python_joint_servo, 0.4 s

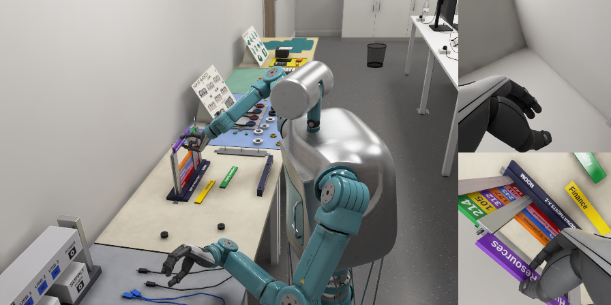R joints 36 106 -53 123 25 -39 -91, 476 -556 225, 92 -38 -1, -1 0 -100, 12, tips 15 28 124, 15 64 125, 7 45 63. L joints 35 21 -57 99 94 98 -101, 542 236 221, 70 70 -17, -13 -12 -98, 32, tips 14 -23 125, 21 -70 125, 4 -70 125. Torso joints 266. Base. Camera 445 1057 1005, -9 -88 -47, -99 13 -6
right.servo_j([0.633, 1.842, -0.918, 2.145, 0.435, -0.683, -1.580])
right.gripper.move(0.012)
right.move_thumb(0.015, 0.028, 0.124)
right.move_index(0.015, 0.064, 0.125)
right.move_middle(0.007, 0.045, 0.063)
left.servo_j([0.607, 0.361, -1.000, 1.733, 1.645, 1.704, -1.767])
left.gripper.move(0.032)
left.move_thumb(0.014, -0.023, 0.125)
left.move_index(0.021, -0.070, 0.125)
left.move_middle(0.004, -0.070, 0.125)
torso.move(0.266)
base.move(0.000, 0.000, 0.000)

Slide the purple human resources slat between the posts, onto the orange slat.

right.servo_j([0.632, 1.833, -0.926, 2.141, 0.420, -0.684, -1.572])
right.gripper.move(0.000)
right.move_thumb(0.017, 0.048, 0.118)
right.move_index(0.018, 0.046, 0.118)
left.move_middle(0.005, -0.070, 0.125)
